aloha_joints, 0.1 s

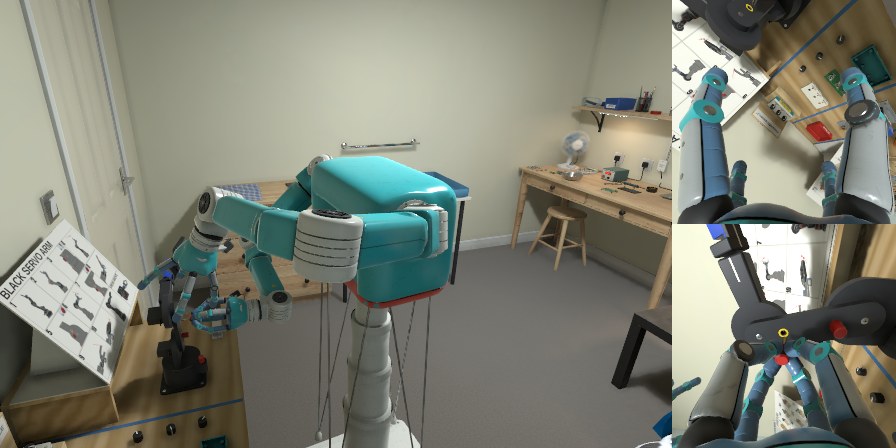R joints 51 12 -87 90 -43 -97 -35, 498 -18 995, 100 -6 7, 9 69 -72, 8, tips 0 -11 123, 10 0 123, 0 10 123, -12 0 123. L joints 96 53 -79 107 -102 70 -107, 524 122 1153, 47 -14 -87, -88 5 -48, 126, tips 0 73 123, 73 0 123, 0 -72 124, -73 0 123. Torso joints 538. Base. Camera 504 897 1595, -37 -85 -38, -92 39 0
[1.677, 0.921, -1.383, 1.860, -1.778, 1.229, -1.866, 1.00, 0.000, 0.073, 0.123, 0.073, 0.000, 0.123, 0.000, -0.072, 0.124, -0.073, 0.000, 0.123, 0.881, 0.210, -1.525, 1.573, -0.754, -1.690, -0.605, 0.06, 0.000, -0.011, 0.123, 0.010, 0.000, 0.123, 0.000, 0.010, 0.123, -0.012, 0.000, 0.123, 0.538, 0.000, 0.000, 0.000]

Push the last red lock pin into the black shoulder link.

[1.676, 0.921, -1.383, 1.860, -1.778, 1.228, -1.866, 1.00, 0.000, 0.073, 0.123, 0.072, 0.000, 0.124, 0.000, -0.072, 0.123, -0.073, 0.000, 0.123, 0.885, 0.201, -1.524, 1.538, -0.764, -1.686, -0.593, 0.00, 0.000, 0.002, 0.115, -0.008, -0.002, 0.112, -0.001, -0.010, 0.111, 0.008, -0.002, 0.111, 0.538, 0.000, 0.000, 0.000]
